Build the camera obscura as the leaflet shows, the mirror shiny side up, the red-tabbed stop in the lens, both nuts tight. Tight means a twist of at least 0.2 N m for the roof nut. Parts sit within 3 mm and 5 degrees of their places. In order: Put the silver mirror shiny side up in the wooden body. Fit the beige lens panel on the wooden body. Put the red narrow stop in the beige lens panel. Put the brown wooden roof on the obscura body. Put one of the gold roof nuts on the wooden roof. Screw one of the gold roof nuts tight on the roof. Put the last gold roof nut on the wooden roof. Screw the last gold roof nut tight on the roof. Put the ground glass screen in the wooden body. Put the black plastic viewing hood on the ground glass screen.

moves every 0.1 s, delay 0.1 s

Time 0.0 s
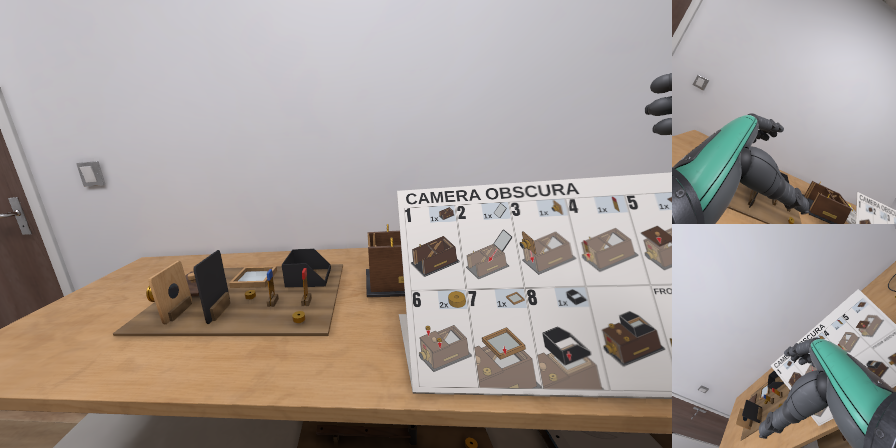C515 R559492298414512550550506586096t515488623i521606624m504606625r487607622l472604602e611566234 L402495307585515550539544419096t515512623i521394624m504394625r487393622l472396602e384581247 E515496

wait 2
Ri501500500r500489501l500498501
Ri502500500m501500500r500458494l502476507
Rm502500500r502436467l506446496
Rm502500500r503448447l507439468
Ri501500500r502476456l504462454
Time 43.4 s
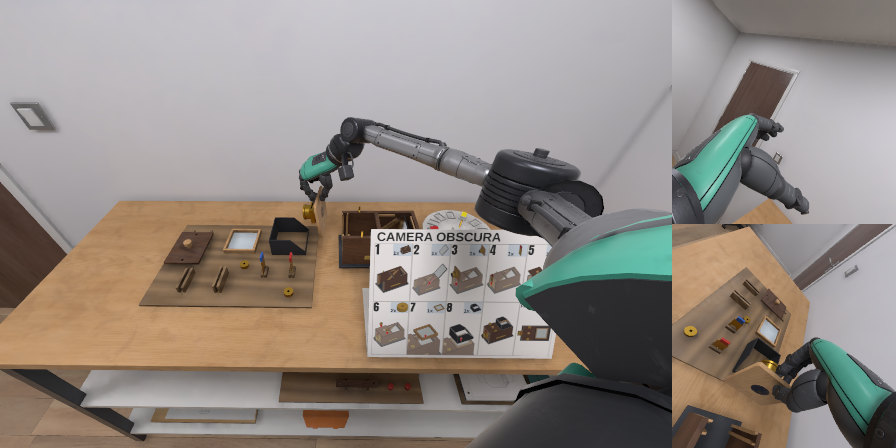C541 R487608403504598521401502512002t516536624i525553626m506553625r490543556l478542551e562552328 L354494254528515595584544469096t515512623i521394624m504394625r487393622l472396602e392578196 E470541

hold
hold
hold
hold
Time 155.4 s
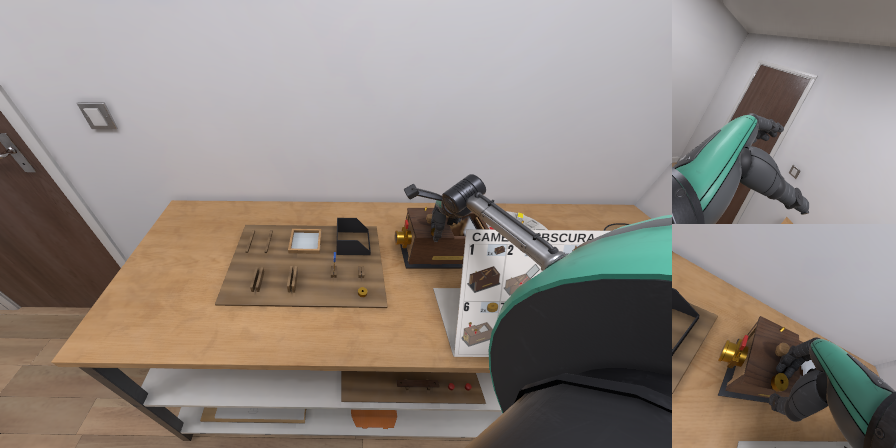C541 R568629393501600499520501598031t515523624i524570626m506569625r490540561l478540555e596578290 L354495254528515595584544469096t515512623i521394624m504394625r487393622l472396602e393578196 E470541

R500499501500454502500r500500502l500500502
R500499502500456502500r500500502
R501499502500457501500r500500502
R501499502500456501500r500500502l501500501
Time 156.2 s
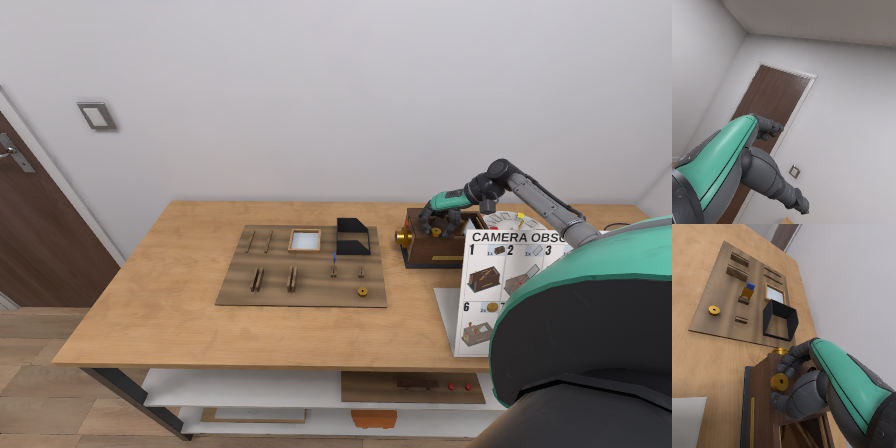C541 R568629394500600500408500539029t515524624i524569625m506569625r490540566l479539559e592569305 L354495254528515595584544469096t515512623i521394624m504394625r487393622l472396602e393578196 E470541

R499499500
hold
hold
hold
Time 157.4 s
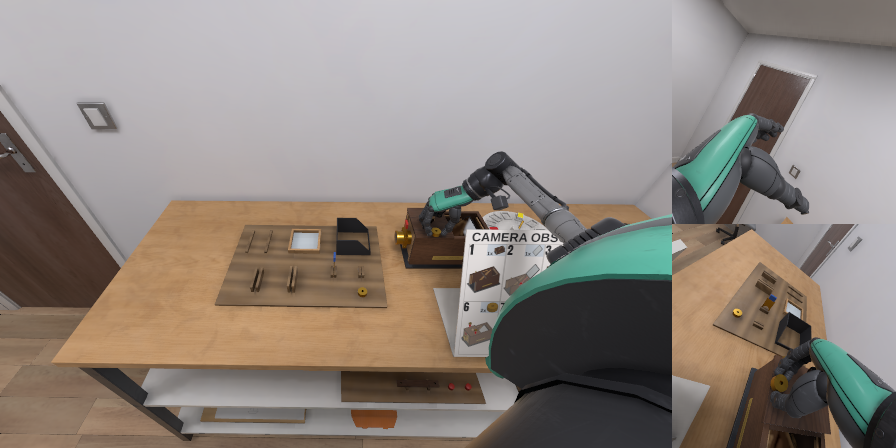C541 R568628393500600500402500522021t515526625i524562626m506562626r490540566l479539560e587568310 L354495254528515595584544469096t515512623i521394624m504394625r487393622l472396602e393578196 E470541

R502500500500514499500t501514497i499495498m500496498r500500497l500500498
R502500500500529499500t501517496i498492497m500494497l501500497
R502500500500542499500m500493497r500500497e530504465
R502500500501547500500t501513496i498491497m500493497r500500497l501500497
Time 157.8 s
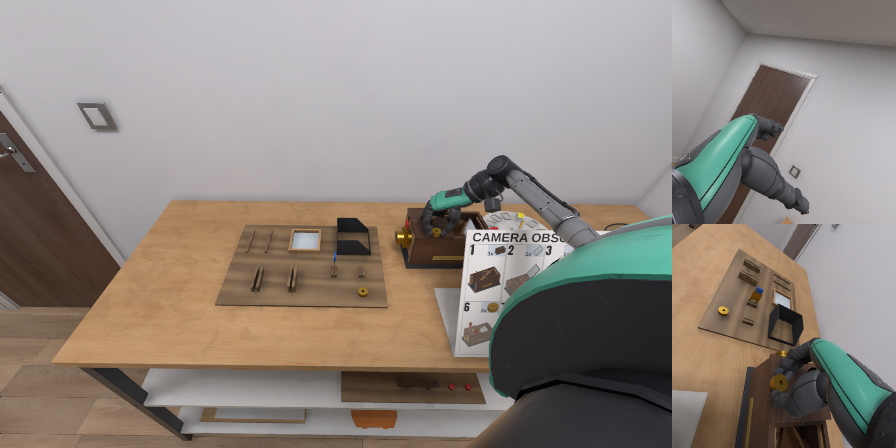C541 R568629393501600500411501545018t515529624i524562626m506562625r491540564l479539558e593569303 L354495254528515595584544469096t515512623i521394624m504394625r487393622l472396602e393578196 E470541

R500500500501547500500e513513470
R501500500501547500500r500500497l500500498e498524476
R502500500501548499500t503513497r499500497l500500498
R501500500500549499500
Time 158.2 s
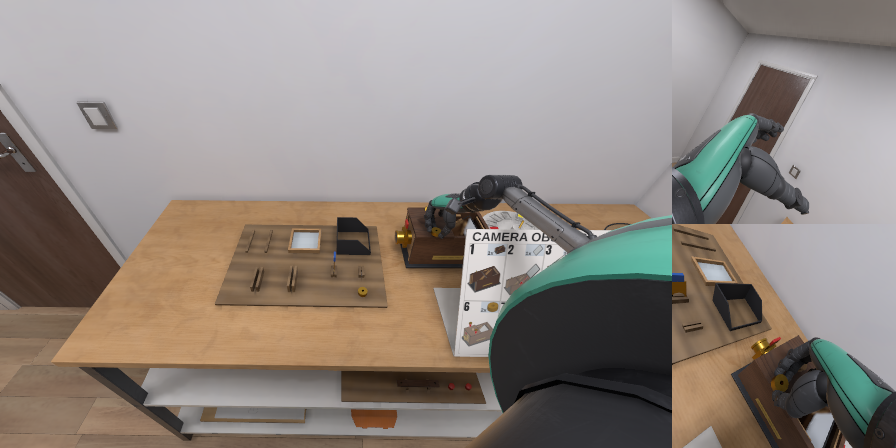C541 R568628393499600500461500592017t514529624i524561625m506561625r491540561l480539555e599574290 L354494254528515595584544469096t515512623i521394624m504394625r487393622l472396602e392578196 E470541

R501500500500549499500r500501498l500501498e478524500
R501500499500550499500
R501500499500550499500
R501501499500550499500r499501499l500501499
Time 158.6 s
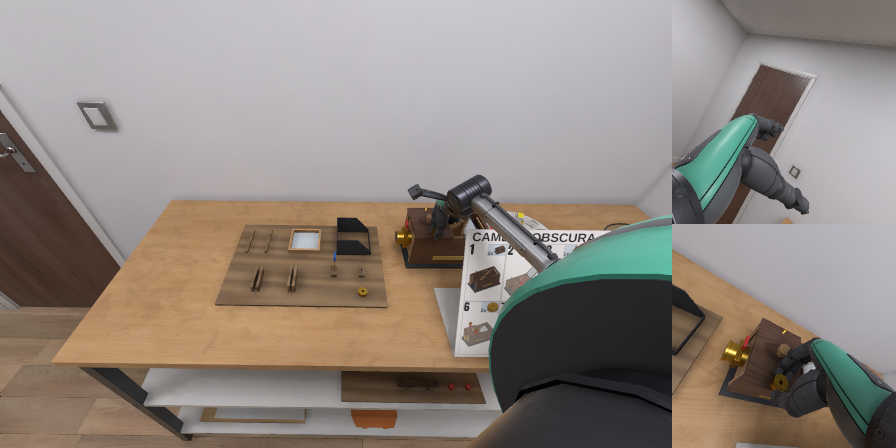C541 R568628393499600500533500594017t515529624i524561626m506561625r491540558l479540553e591584289 L354495254528515595584544469096t515512623i521394624m504394625r487393622l472396602e393578196 E470541

R501501499500550499500
R500500499500549498500
R500501499499549498500t502514496m500495498r500501499l500501499
R500501499499549499500
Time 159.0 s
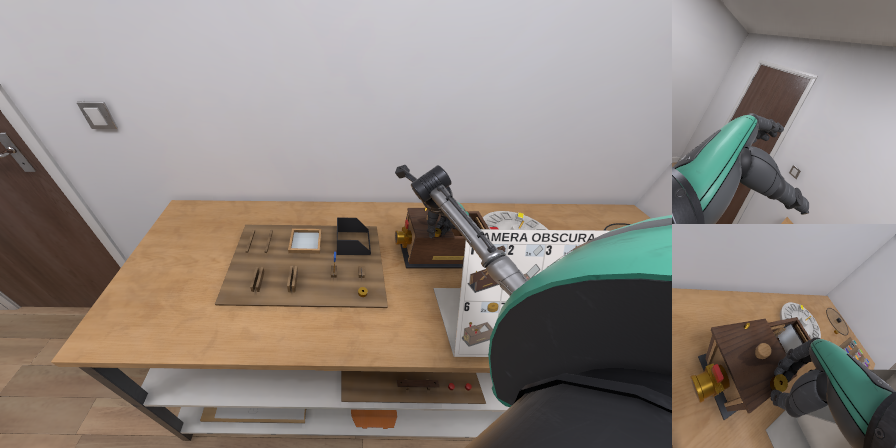C541 R568628393499600501588500547017t515528625i524561625m506561625r490541557l478541552e574589299 L354495254528515595584544469096t515512623i521394624m504394625r487393622l472396602e393578196 E470541

R500500499500548499500
R499500499500532499500t502515496i498493498r500502499
R500500499500512499500
R500500499500502500500
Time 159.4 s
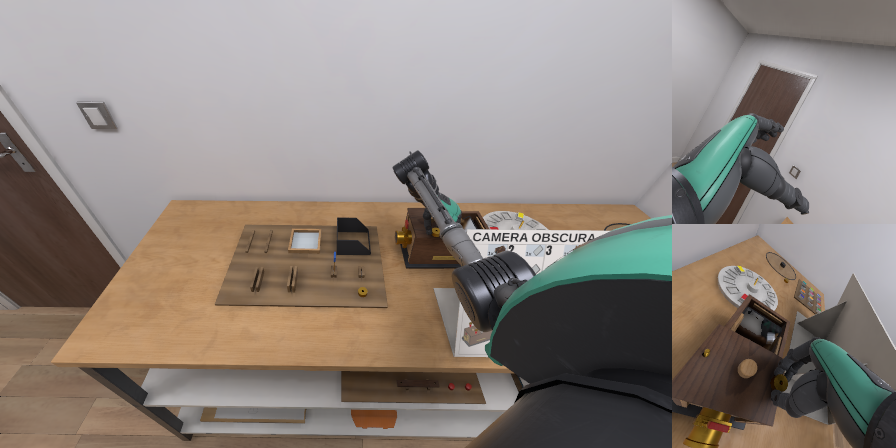C541 R568628393500600500599500484017t515529624i524561625m506561625r490542556l478542551e557583312 L354495254528515595584544469096t515512623i521394624m504394625r487393622l472396602e393578196 E470541

hold
Rt502512497i499493498
R500501499499495500500t500505499i499497499m500498499
R501500499499488500500t500499500i500501500m500501500
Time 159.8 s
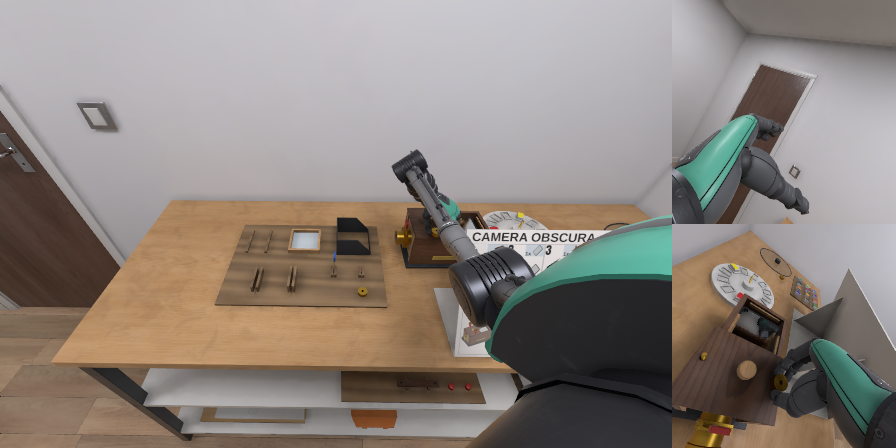C541 R568628393500600501598500482018t515529624i524562626m506561625r490543556l478542551e556583312 L354495254528515595584544469096t515512623i521394624m504394625r487393622l472396602e393578196 E470541

R501500500500474500500e525512482
R502501500500459501500t499498500i500502500m500502500
R502500500500451501500t499498500i500502500m500502500
R501500501500449501500t499496500i500505500m500505500
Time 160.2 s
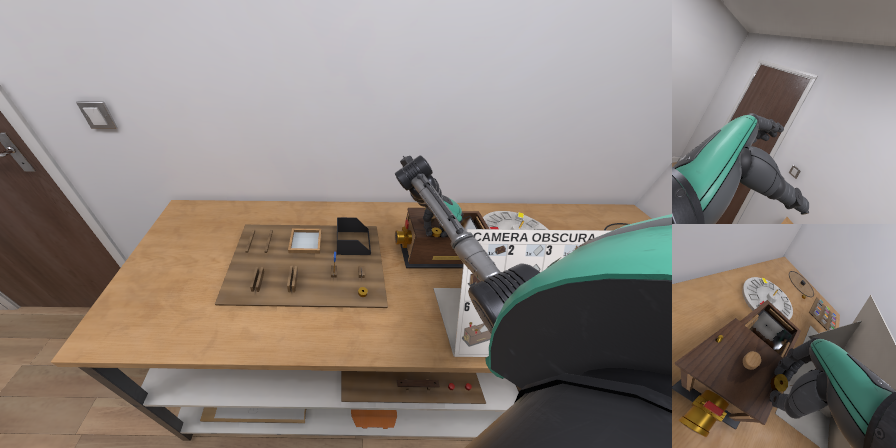C541 R568628393500600500598500519021t516526625i524563626m506562625r490543556l478542551e566587305 L354495254528515595584544469096t515512623i521394624m504394625r487393622l472396602e393578196 E470541

R500500501500449501500i500506500m500506500r500499502l500499501
R500499501500449501500t500498500r500498506l501498505e545490473
R499499501500448501500t500501500i500504500m500502500r500498504l500499504
R499499501500448502500r500498506l500499503
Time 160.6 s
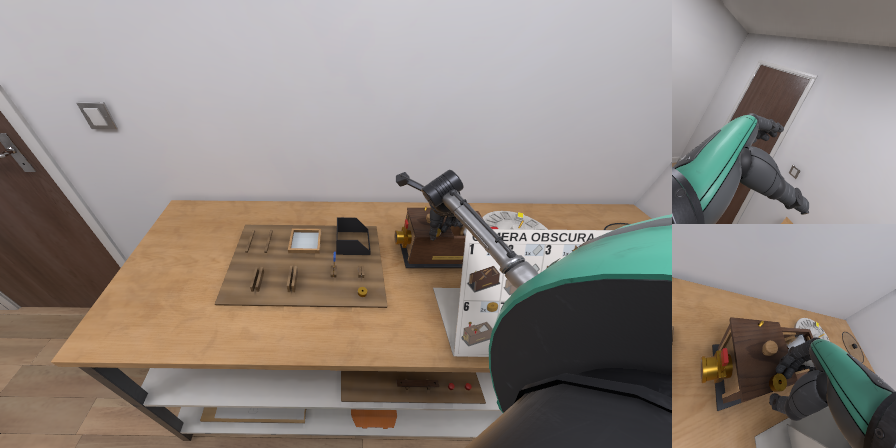C541 R569628393501600499559500581030t515523625i524569626m506568625r490542558l478540553e585587293 L354494254528515595584544469096t515512623i521394624m504394625r487393622l472396602e393578196 E470541

R499499501500449502500t500502500r500499505l501498503
R499499501501449502500r500499505
R499499501501450502500i500499500r500500502l501499502
R499499502500452502500r500500501l500500501
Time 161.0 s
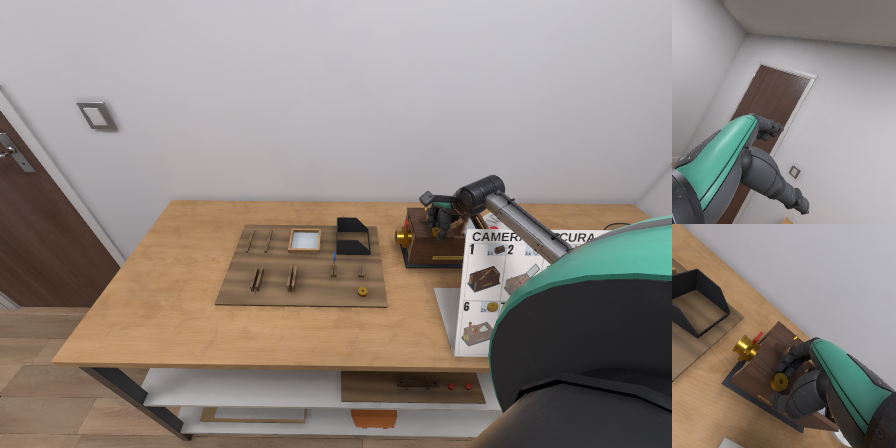C541 R568628393501600499477501597029t515525625i524571626m506568625r490540565l479538558e599575290 L354494254528515595584544469096t515512623i521394624m504394625r487393622l472396602e392578196 E470541

R499499502500453501500
R499499501500453501500i500499500l500501501
R499499501500453502500
R499499501500454502500l500501501
